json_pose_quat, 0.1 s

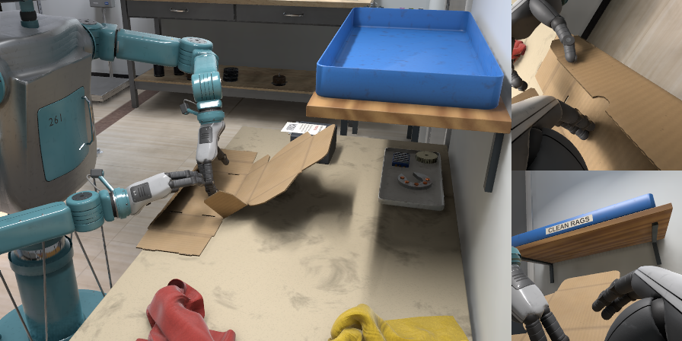R 500 -97 71, 39 85 -36, 82 -13 56, 63, tips 20 11 125, 21 89 126, 4 90 125. L 536 37 33, 25 29 -92, -3 96 29, 96, tips 15 12 123, 20 -108 123, 4 -106 125. Base. Camera 932 -1092 621, -23 87 -43, 97 26 -1
{"right": {"position": [0.500, -0.097, 0.071], "rotation": [0.139, -0.517, -0.643, -0.548], "gripper": 0.063, "thumb": [0.020, 0.011, 0.125], "index": [0.021, 0.089, 0.126], "middle": [0.004, 0.090, 0.125]}, "left": {"position": [0.536, 0.037, 0.033], "rotation": [0.127, 0.005, 0.981, 0.148], "gripper": 0.096, "thumb": [0.015, 0.012, 0.123], "index": [0.020, -0.108, 0.123], "middle": [0.004, -0.106, 0.125]}, "base": [0.000, 0.000, 0.000]}

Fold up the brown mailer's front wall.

{"right": {"position": [0.463, -0.112, 0.073], "rotation": [0.157, -0.511, -0.642, -0.549], "gripper": 0.064, "thumb": [0.013, 0.010, 0.125], "middle": [0.004, 0.090, 0.126]}, "left": {"position": [0.532, 0.040, 0.022], "rotation": [0.121, 0.013, 0.978, 0.169], "thumb": [0.015, 0.012, 0.124], "index": [0.028, -0.108, 0.123], "middle": [0.005, -0.106, 0.125]}}
